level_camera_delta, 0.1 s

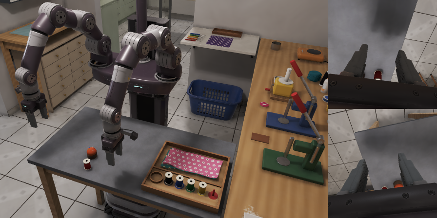R -536 759 992, 1 100 1, 35 -1 94, 60. L -179 825 835, 0 100 0, -35 0 -94, 55. Base. Camera 1783, 2 57 82, 100 -3 0

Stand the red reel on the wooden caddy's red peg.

R500500500 L449502515501500501500
